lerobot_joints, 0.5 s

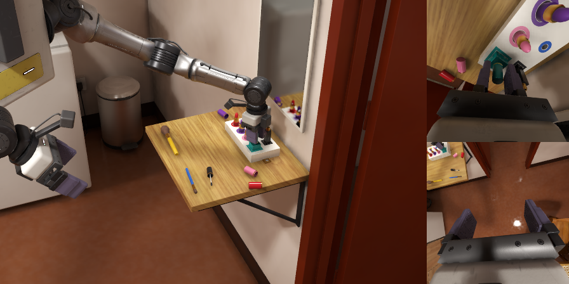R joints 58 55 -36 118 -93 79 2, 505 -226 1319, 38 56 -74, 80 -59 -4, 94. L joints 28 47 -22 58 52 -81 -17, 500 581 919, 0 0 -100, 12 99 0, 29. Torso joints 518. Base. Camera 1188 -824 2016, -42 69 -58, 85 52 1
{"right_j1.pos": 58.4, "right_j2.pos": 54.5, "right_j3.pos": -36.0, "right_j4.pos": 118.2, "right_j5.pos": -92.7, "right_j6.pos": 79.4, "right_j7.pos": 1.5, "right_grip.pos": 100, "left_j1.pos": 28.2, "left_j2.pos": 47.5, "left_j3.pos": -22.1, "left_j4.pos": 58.4, "left_j5.pos": 52.0, "left_j6.pos": -81.3, "left_j7.pos": -16.8, "left_grip.pos": 31, "t1.pos": 517.7, "forward.pos": 0.0, "left.pos": 0.0, "turn_left.pos": 0.0}

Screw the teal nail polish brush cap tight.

{"right_j1.pos": 58.4, "right_j2.pos": 54.5, "right_j3.pos": -36.0, "right_j4.pos": 118.2, "right_j5.pos": -92.7, "right_j6.pos": 79.4, "right_j7.pos": 1.6, "right_grip.pos": 100, "left_j1.pos": 26.6, "left_j2.pos": 42.8, "left_j3.pos": -11.5, "left_j4.pos": 58.0, "left_j5.pos": 43.4, "left_j6.pos": -85.6, "left_j7.pos": 42.7, "left_grip.pos": 31, "t1.pos": 517.7, "forward.pos": 0.0, "left.pos": 0.0, "turn_left.pos": 0.0}
